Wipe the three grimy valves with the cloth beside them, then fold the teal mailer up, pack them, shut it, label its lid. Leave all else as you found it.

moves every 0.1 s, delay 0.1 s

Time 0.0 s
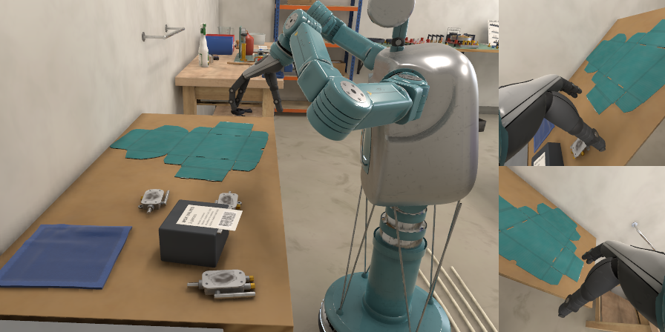C523 R527562597500600500403500526096t515488623i521606624m504606625e577528658 L503565504500600500597500474096t515512623i521394624m504394625e539546432

hold
B501503501
B503510504
B505521508
B507532513
B510541517
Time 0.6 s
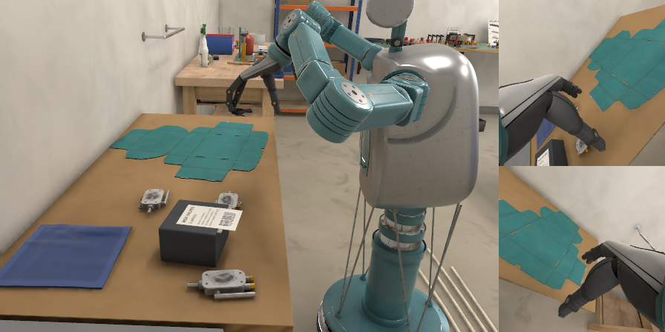C523 R521562585500600500403500523096t515488623i521606624m504606625e570528650 L499565491500600500597500477096t515512623i521394624m504394625e537546422

B512549519
B513555522
B514560524
B514563525
B515564525
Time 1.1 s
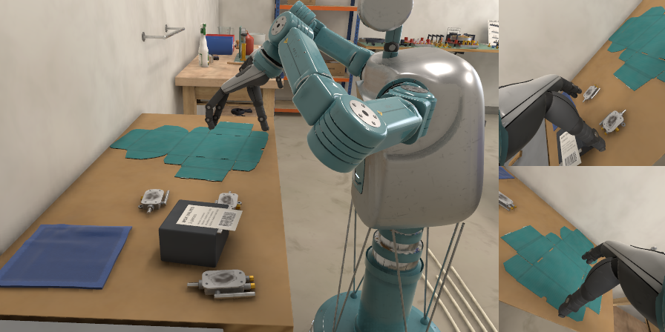C523 R502562545500600500401500514096t515488623i521606624m504606625e547528616 L489565450500600500599500486096t515512623i521394624m504394625e534546387

B515564525
B514562525
B513558523
B512551521
B510544518
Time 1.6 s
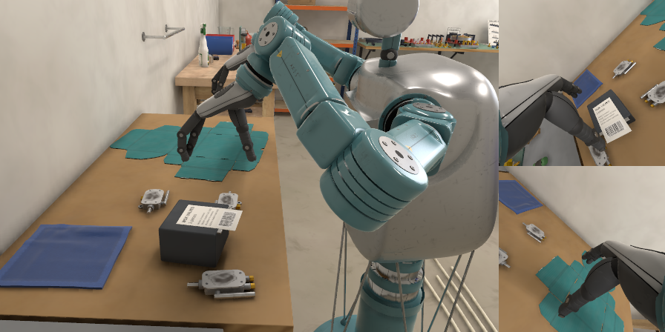C523 R488561508500600500400500506096t515488623i521606624m504606625e525528578 L483565412500600500600500494096t515512623i521394624m504394625e533546348

B509536515
B507527511
B504517507
hold
hold
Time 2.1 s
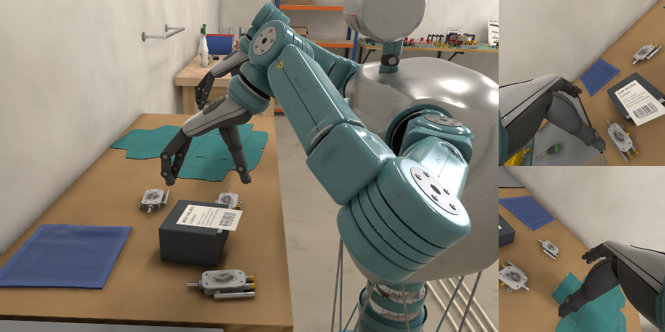C523 R483562491500600500400500502096t515488623i521606624m504606625e517528562 L482565395500600500600500498096t515512623i521394624m504394625e534546333

hold
hold
hold
hold
hold
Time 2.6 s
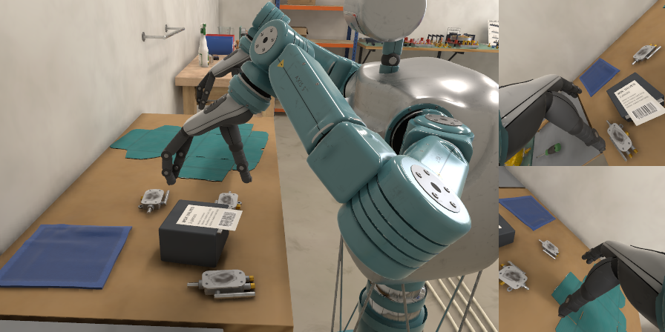C523 R483562492500600500400500502096t515488623i521606624m504606625e517528563 L482565396500600500600500498096t515512623i521394624m504394625e534546334

L479508504
L459516508
L448520512
L448520512500500501500
L449520511
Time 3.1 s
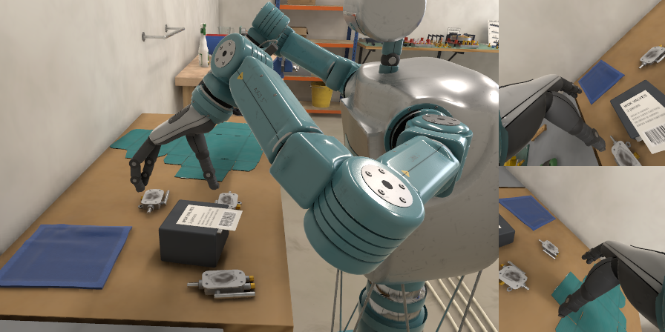C523 R483562492500600500400500502096t515488623i521606624m504606625e517528563 L461573401500600500600500498096t515512623i521394624m504394625e523550341

L449520511e475505522
L448520511
L448519511500500502500
L448520511
L448519511
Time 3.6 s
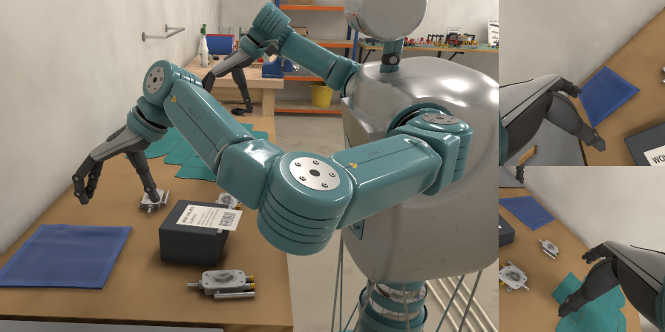C523 R483562492500600500400500502096t515488623i521606624m504606625e518528563 L437582407500600500600500498096t515512623i521394624m504394625e510553354

L449519511
L450521511
L454528510500500502500
L461535508
L475540505
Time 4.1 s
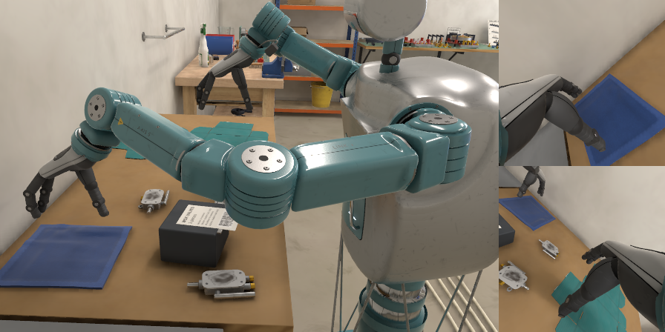C523 R483562492500600500400500502096t515488623i521606624m504606625e518528563 L411597413499600500600501498096t515512623i521394624m504394625e500558374

L488539503e497514511
L496534501
L499527500
L500521500
L500515500
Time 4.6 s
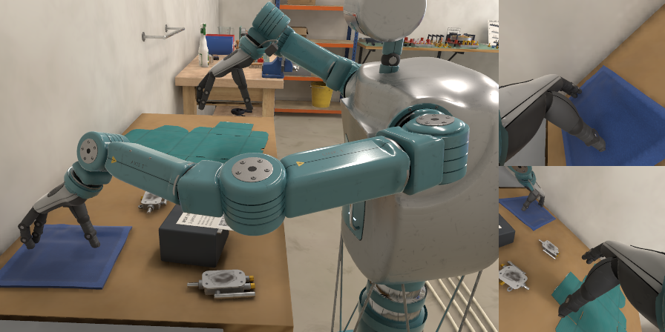C523 R483562492500600500400500502096t515488623i521606624m504606625e517528563 L410611413498600500600502498096t515512623i521394624m504394625e499564378

L500509500
hold
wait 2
L500502500
L500503500
hold
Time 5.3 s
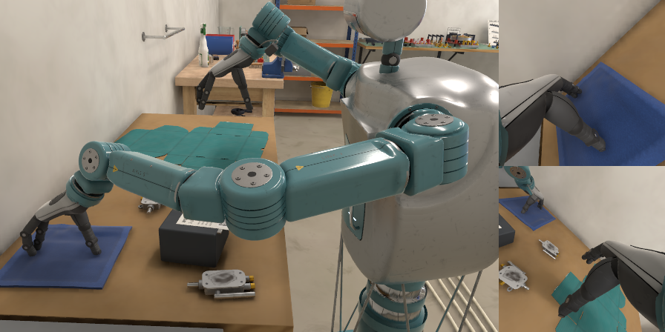C523 R484562492500600500400500502096t515488623i521606624m504606625e517528563 L410614413498600500600502498096t515512623i521394624m504394625e499566378

hold
Lt500495501i500505501m500505500
hold
Li500505501m500505500
Lt500495501m500501500
Lt500483503i500509502m500505501
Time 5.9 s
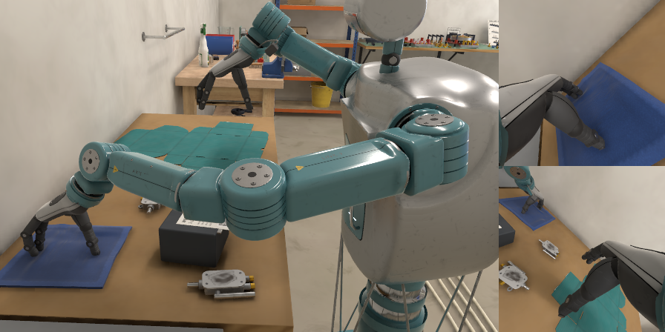C523 R484562492500600500400500502096t515488623i521606624m504606625e517528563 L410614413498600500600502498096t515510623i521399625m504398625e499566378

Lt501471503i500517502m500509501
Lt501462501i499523502m500512501
L499502499t502468498i499519500m500510500
L499503499t502476496i500514498m500508499
Lt502473490i500524493m500523497
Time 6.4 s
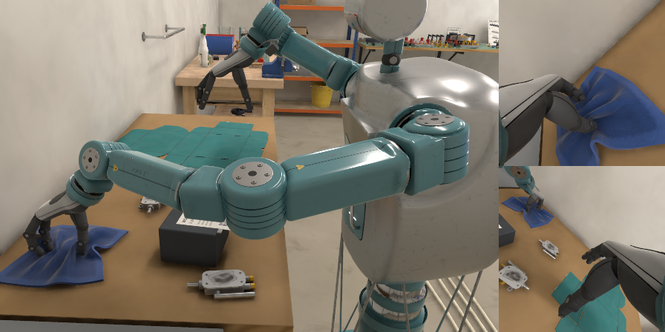C523 R483562492500600500400500502096t515488623i521606624m504606625e517528563 L409613413498600500600502498038t516471624i520424627m504412626e499566378

Lt501485494i500519495m500522497
Lt500498499i500509498m500514499
Lt500494498i500510498m500508499
Lt501484493i500516495m500508498
Lt501482492i500517494m500509498
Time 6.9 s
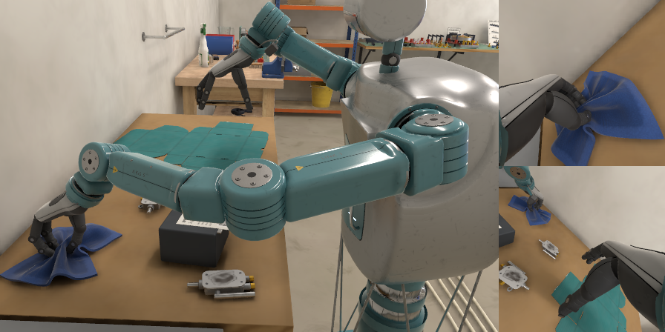C523 R483562492500600500400500502096t515488623i521606624m504606625e517528563 L409614413498600500600502498010t517460621i521437624m504434623e499566378

Lt501482492i500517494m500508498
Lt501481492i499517494m500507499
hold
Lt501480491i499518493m500507498
Lt502479491i500519493
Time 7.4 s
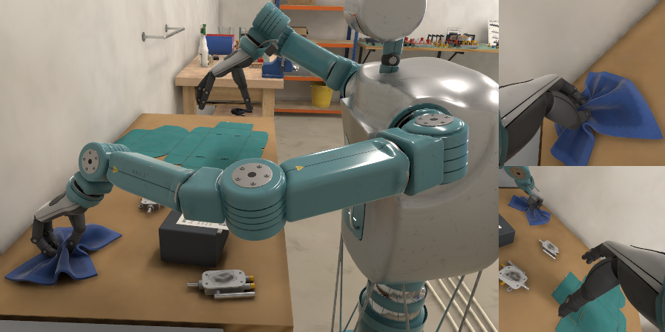C523 R483562492500600500400500502096t515488623i521606624m504606625e517528563 L410614413498600500600502498007t517459621i521438624m504438623e499566378

L500493500m500507498
L500478500i499520493
L501466501t501478490m501508497
L502462500t501477489i498521492
L505463500m501508497
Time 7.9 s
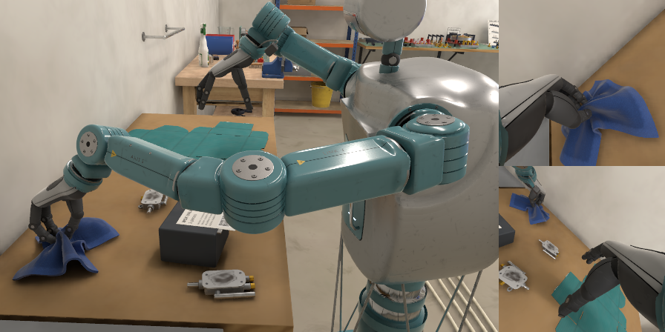C523 R483562492500600500400500502096t515488623i521606624m504606625e517528563 L410600413498600500600502498006t519460622i523439625m505439624e499561377

L509464500
L512465500t500476489e502482490
L513465500m500508497e503481490
L511473500
L506487500t500475488i496521491
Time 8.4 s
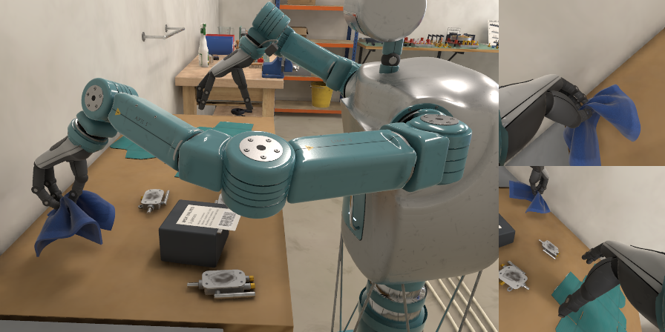C523 R484561492500600500400500502096t515488623i521606624m504606625e517528563 L416584413498600500600502498006t519460622i524439625m504440624e500552372

Li496522491m500509496
hold
L500500500
hold
hold
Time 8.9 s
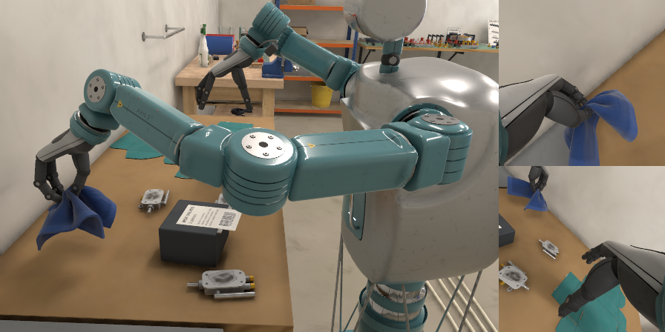C523 R483562492500600500400500502096t515488623i521606624m504606625e517528563 L416584413498600500600502498005t518460622i522439626m504440624e500552372

hold
hold
hold
hold
hold
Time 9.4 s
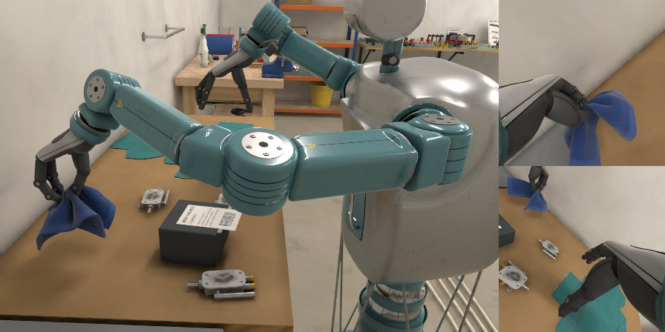C523 R483562492500600500400500502096t515488623i521606624m504606625e517528563 L416584413498600500600502498005t518460622i522439626m504440624e500552372

hold
hold
hold
hold
hold
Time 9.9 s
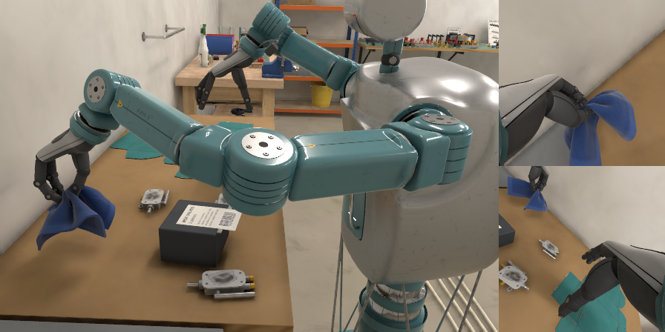C523 R483562492500600500400500502096t515488623i521606624m504606625e517528563 L416584413498600500600502498005t518460622i522439626m504440624e500552372

hold
hold
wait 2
L508502517500504500500
L515505534500507500500
L519506542500509500500
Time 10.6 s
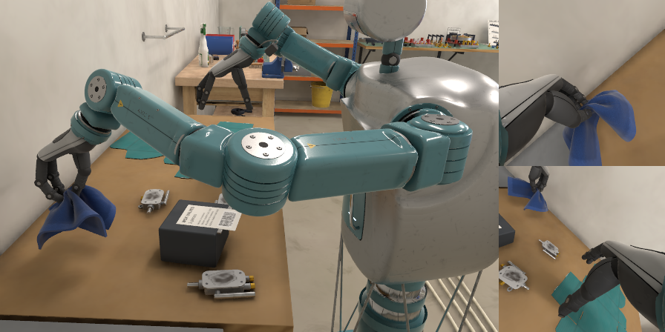C523 R483562492500600500400500502096t515488623i521606624m504606625e517528563 L418585417498600501600502494005t518460622i522439626m504440624e500553373

L519506542500509500500
L520506541500508500500
L520506541500508500500e496501511
L520506541500509499500
L519506541500509499500
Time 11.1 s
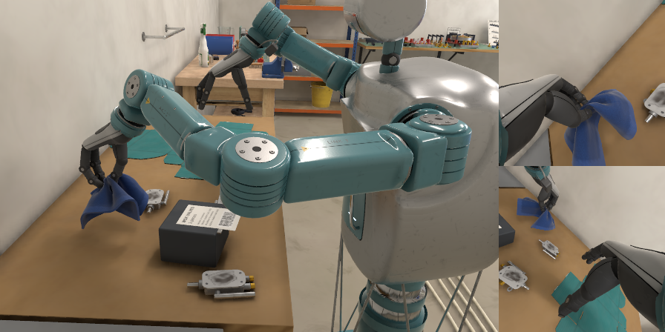C523 R483562492500600500400500502096t515488623i521606624m504606625e518528563 L429588439498600500598503479005t519460622i522439626m504441624e498555378

L519507542500509500500
L519509540500509500500
L517517534500508500500
L513527527501506500500
L507532516e500515505
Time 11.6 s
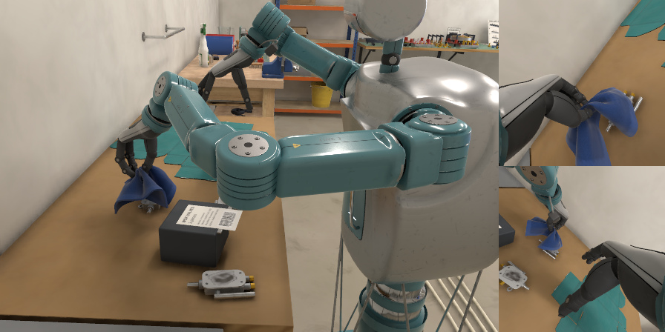C523 R483562492500600500400500502096t515488623i521606624m504606625e517528563 L439596459498600501593502464005t520460622i522439626m504441624e497560386

L502531506e501513501
L500526500
L500521501
L500512510
L499505521499500500500
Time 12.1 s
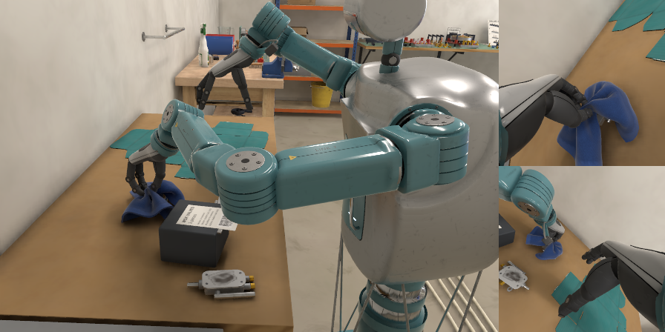C523 R483561491500600500400500502096t515488623i521606624m504606625e517528563 L440608462498600501593502464005t520460622i522439626m504441624e497565388

L498502526
L498501524
L499501508
L499501492
L499502483
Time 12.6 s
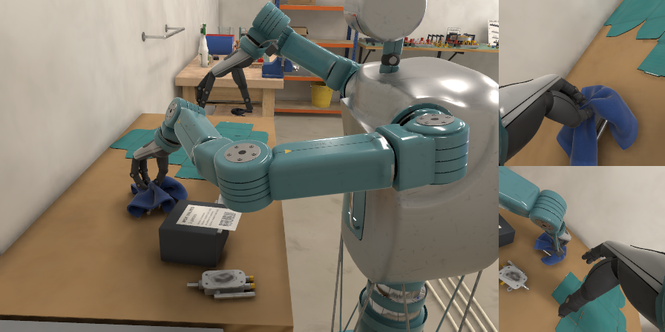C523 R483562492500600500400500502096t515488623i521606624m504606625e517528563 L440608469498600500593502464005t520460622i522439626m504441624e496565395

L499502481
L500501481
L499501483
L499502498
L499502515e497496514
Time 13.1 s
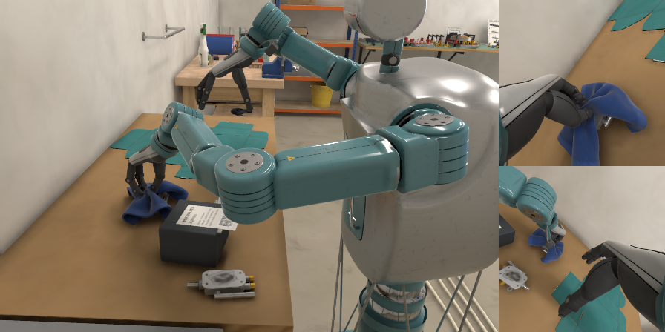C523 R484562491500600500400500502096t515488623i521606624m504606625e517528563 L439608463498600501593502464005t520460622i522439626m504441624e497566389

L498501525
L498501524
L500501509
L502501494
L501501490
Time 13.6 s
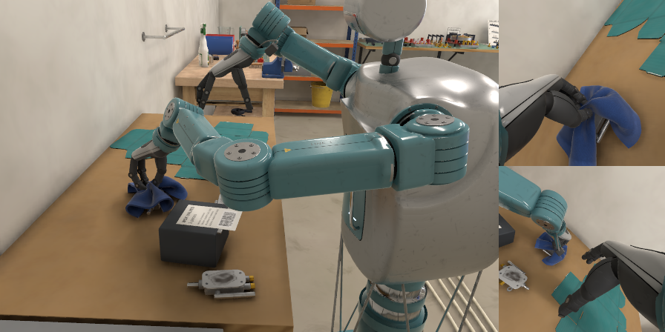C523 R483562492500600500400500502096t515488623i521606624m504606625e517528563 L439608470498600501593502464005t520460622i522439626m504441624e496565395

hold
L500502498
hold
hold
L500501499
L501501495
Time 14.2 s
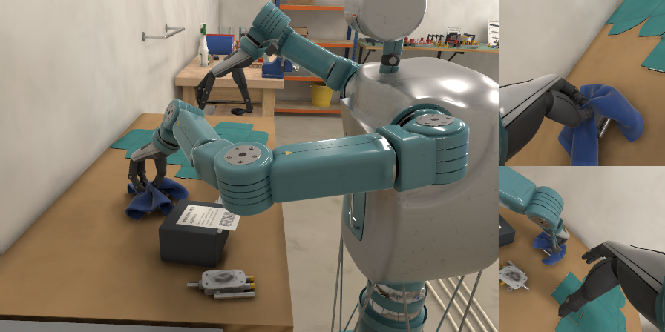C523 R483562492500600500400500502096t515488623i521606624m504606625e517528563 L439608468498600501593502464005t520460622i522439626m504441624e496565394

L502501488
L502502483
L502502481
L502501491
L500501507
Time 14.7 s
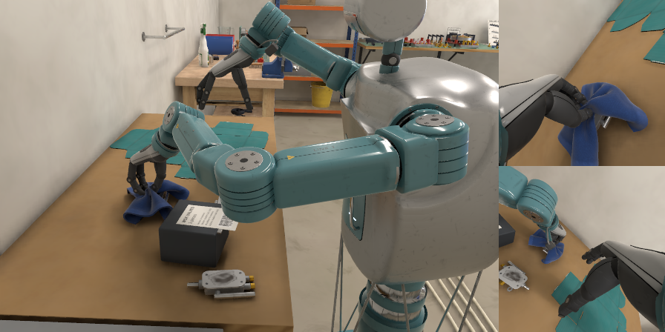C523 R484562492500600500400500502096t515488623i521606624m504606625e517528563 L440608462498600501593502464005t520460622i522439626m504441624e497566388

L499501521
L498501527
L499501517
L501501500
L502501487e502499485
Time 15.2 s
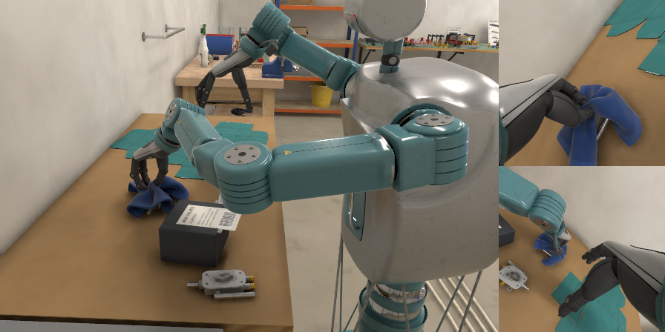C523 R483562492500600500400500502096t515488623i521606624m504606625e517528563 L440608471498600500593502464005t520460622i522439626m504441624e496566395

L503502482e502499481
L503501481
L503501481
L501501490
L500502507
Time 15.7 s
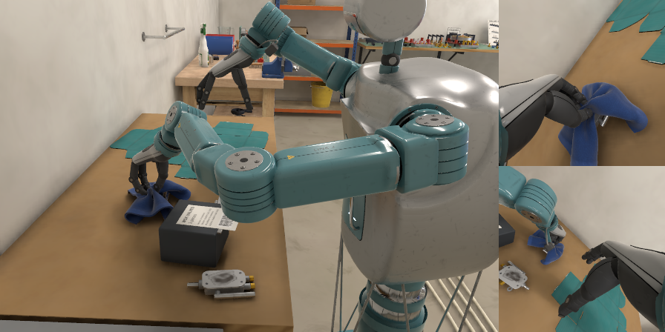C523 R483562492500600500400500502096t515488623i521606624m504606625e517528563 L441608462498600501593502464005t520460622i522439626m504441624e497566387

L499502521
L498501527
L498501517
L499501500
L499501487
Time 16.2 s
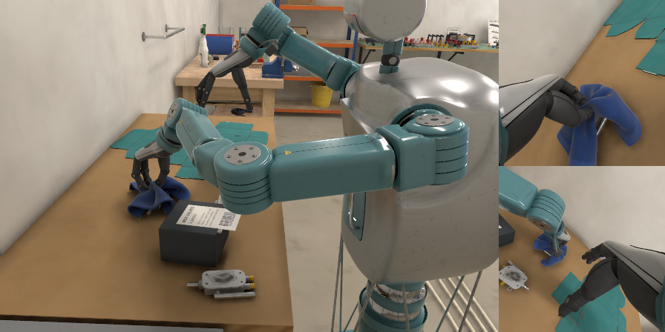C523 R483562492500600500400500502096t515488623i521606624m504606625e517528563 L441608471498600500593502464005t520460622i522439626m504441624e496565395

L499501481
L499501481
L500502481e503498482
L499502491
L498501507
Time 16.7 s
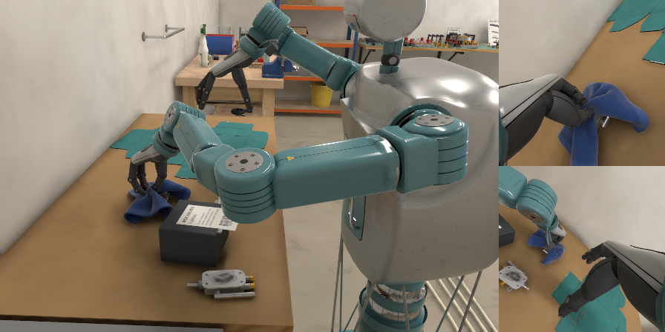C523 R484561492500600500400500502096t515488623i521606624m504606625e518528563 L440608462498600501593502464005t520460622i522439626m504441624e497565388

L498501521
L499501526
L499494521
L499481511
L499471503
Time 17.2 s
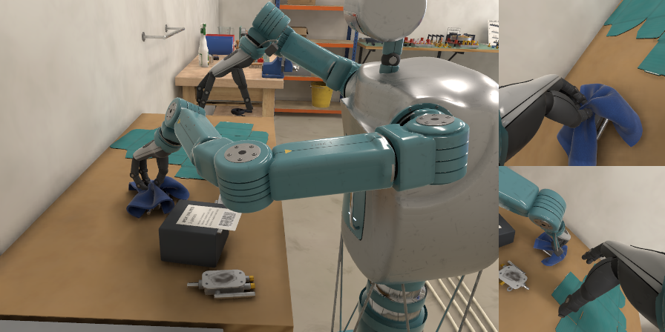C523 R483562492500600500400500502096t515488623i521606624m504606625e517528563 L440606472498600500593502464005t520460622i522439626m504441624e496563397

L500466499
L500473500
hold
L500497500
hold
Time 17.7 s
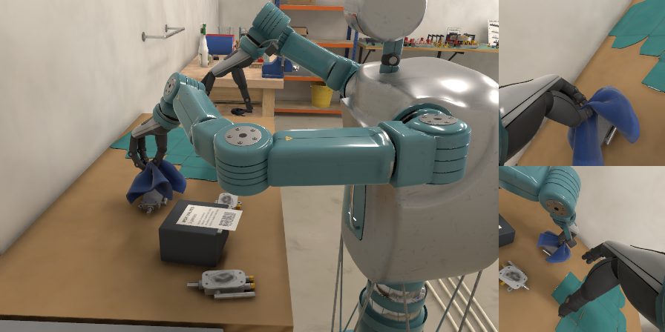C523 R483562492500600500400500502096t515488623i521606624m504606625e517528563 L440594472498600500593502464005t520460622i522439626m504441624e496558398

hold
hold
hold
hold
hold
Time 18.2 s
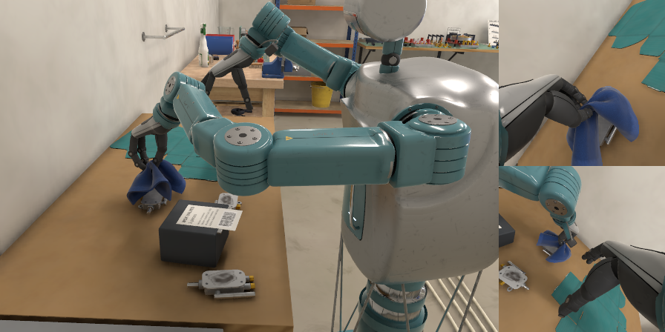C523 R483562492500600500400500502096t515488623i521606624m504606625e517528563 L440594472498600500593502464005t520460622i522439626m504441624e496558398

hold
hold
hold
hold
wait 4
L515493499500504500500e500495489
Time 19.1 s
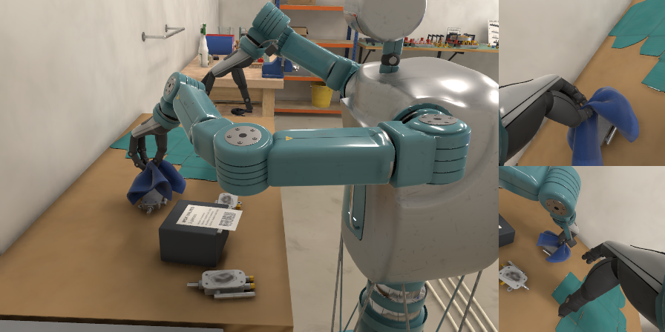C523 R483562492500600500400500502096t515488623i521606624m504606625e517528563 L440594472498600500593502464005t520460622i522439626m504441624e496558398

L531488499500507500500
L542490498500509500500
L546496498500510500500t499475488
L548500497500511499500
L549501497500511499500i498523491e504502480
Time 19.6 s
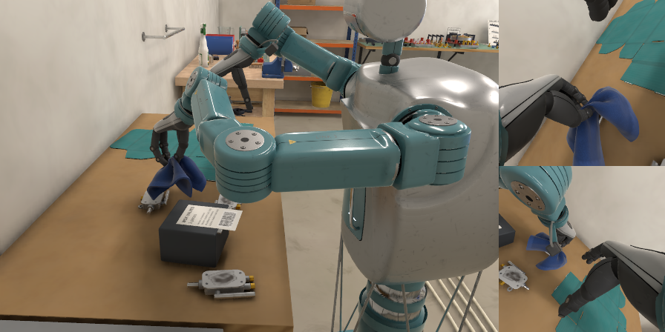C523 R483562492500600500400500502096t515488623i521606624m504606625e517528563 L460591470497600501586503450004t521459622i522439626m504441624e496558387

L550501498500511499500e504501483
L549502498500511499500t498475488e504502486
L544511498500510499500t497474487m501507497
L537521498500508499500
L523529499500505499500t497473487
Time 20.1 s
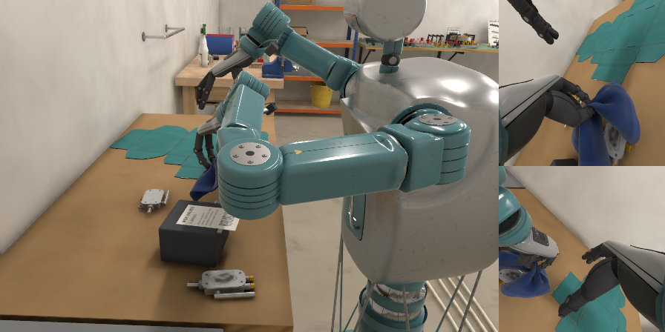C523 R483562492500600500400500502096t515488623i521606624m504606625e517528563 L483595469498600502576503435003t523460623i529441626m505444623e498562380

L509532500m500506498
L502529500
L500523498
L500513490t496472487m500506497
L500506479
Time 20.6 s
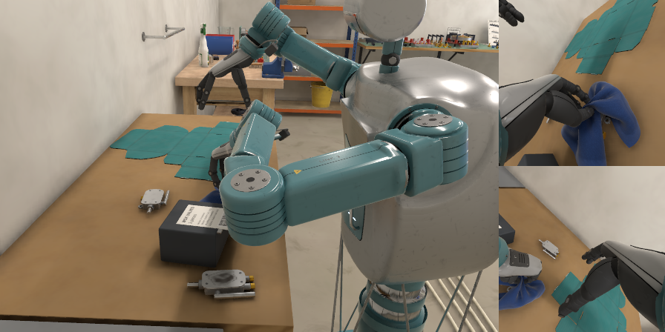C523 R484562492500600500400500502096t515488623i521606624m504606625e517528563 L486607467498600502575503434003t523460623i529440626m504444623e500569377

L499504473e510497473
L499503475i491522490m500507497
L500503490
L502503506
L503503516t496472486i489521491
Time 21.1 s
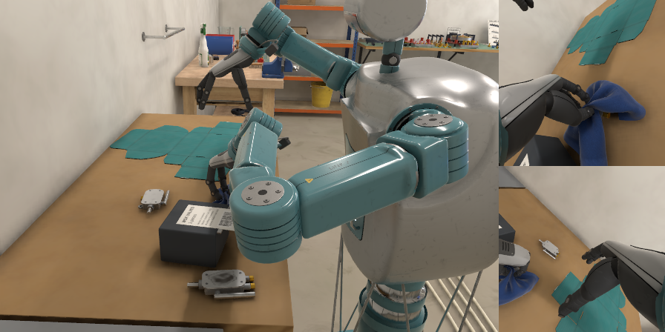C523 R484562492500600500400500502096t515488623i521606624m504606625e517528563 L485607460498600502575503434002t524460623i531441626m504446623e503569370

L502503518
L502503518
L502503515i491523490
L502503500
L501503484
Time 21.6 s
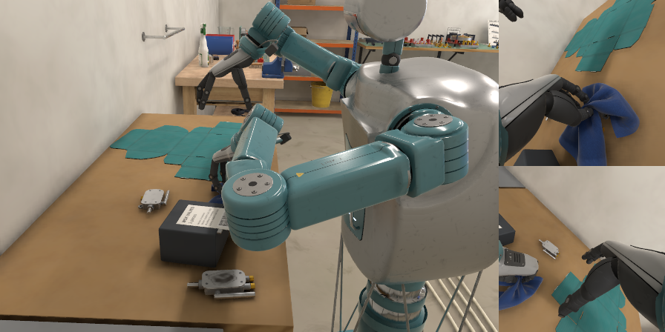C523 R483562492500600500400500502096t515488623i521606624m504606625e517528563 L486607467498600502575503434002t523460623i530441626m503446623e501569377

L500503474
L499503475i489522491
L499503490
L499503507
L499503516t497471486
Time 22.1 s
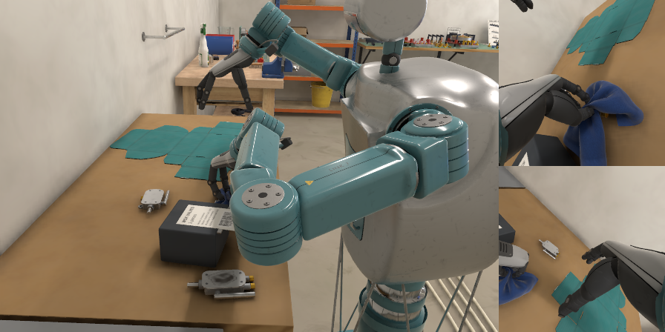C523 R484561492500600500400500502096t515488623i521606624m504606625e517528563 L486607460498600502575503434002t523460623i530441626m504446623e503569370

L499503517e492498517
L499503511m501506498
hold
Li489522490
hold
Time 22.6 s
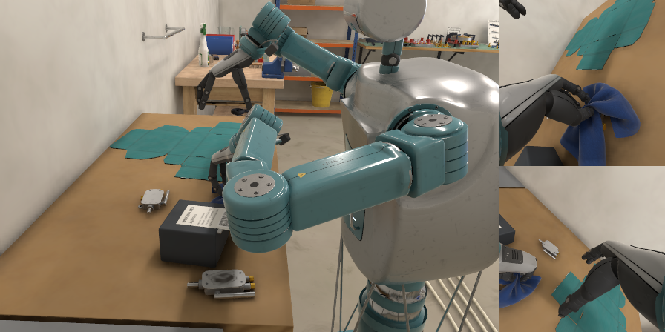C523 R484562492500600500400500502096t515488623i521606624m504606625e517528563 L486607465498600502575503434001t523460623i531442626m504447623e501569375

hold
L500504507
L500504512
L500503501
L499503484
L499504474
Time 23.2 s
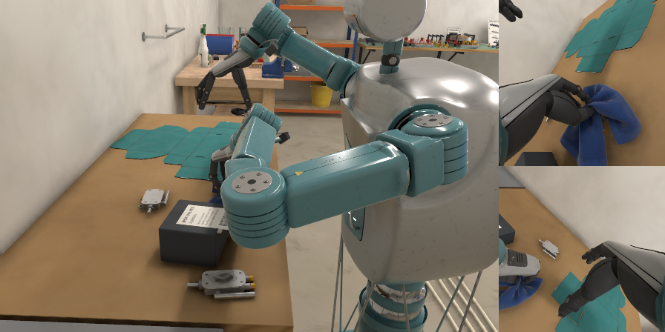C523 R483562492500600500400500502096t515488623i521606624m504606625e517528563 L486607466498600502575503434002t523460623i531441626m504447623e501569374

L499504475t496470486
L500504490
L499504506
L499504516
L499504518i489523490
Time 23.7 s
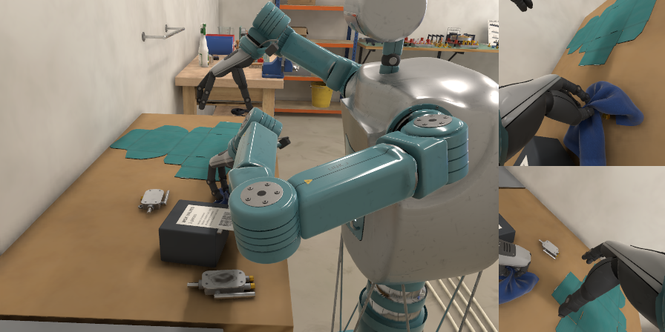C523 R484562492500600500400500502096t515488623i521606624m504606625e517528563 L485607462498600502575503434001t523460624i531441626m504447624e502569372

L499504518
L498504515
L499503500i498527488m501506497
L500503484e506497484
L500504474
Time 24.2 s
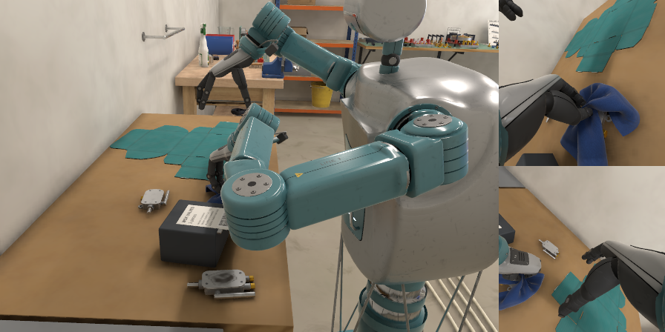C523 R483562492500600500400500502096t515488623i521606624m504606625e517528563 L485607466498600502575503434001t521459624i520439627m504446623e501569374

L499503475499500500500
L500503490
L501504506
L502504516
L503503518
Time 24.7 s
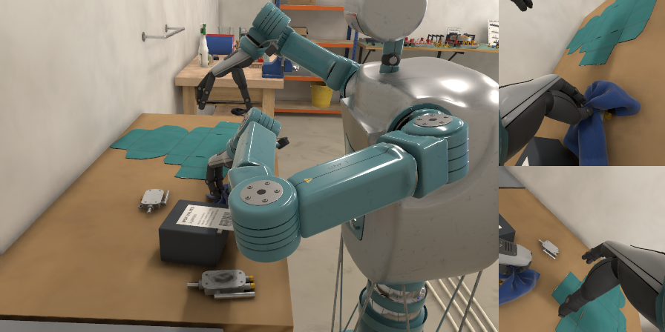C523 R484562492500600500400500502096t515488623i521606624m504606625e517528563 L485607462498600502575503434002t522459624i522439627m504446624e502569372

L503503518
L502504515
L501503501
L500503484
L500504474
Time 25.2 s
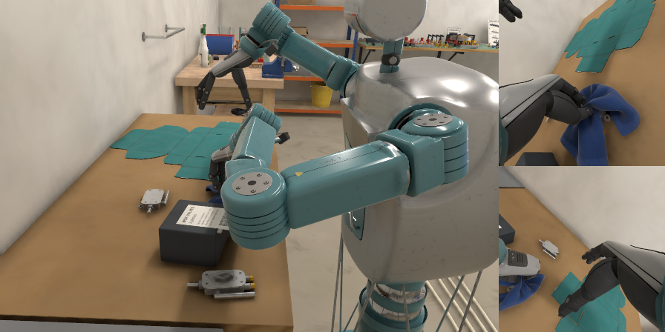C523 R484562492500600500400500502096t515488623i521606624m504606625e518528563 L485607465498600502575503434002t522459624i522439627m504446624e501569375

L500501474e510496474
L500490483
L499478492
L500469499
L500468500
